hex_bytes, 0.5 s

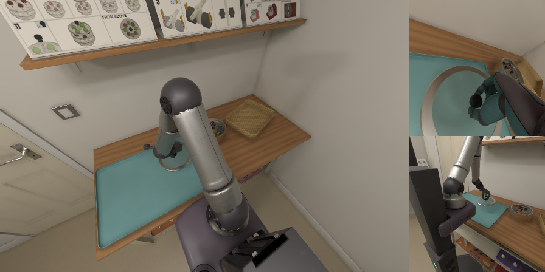R -185 721 458, 0 100 0, 20 0 98, 12, tips 15 28 124, 16 65 125, 6 45 62, -10 42 56, -22 41 51. Base. Camera 1705, 0 77 64, 100 0 0

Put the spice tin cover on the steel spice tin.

4D8CE975F800800800FFF800800800800800800800800800800800800800800800800800800
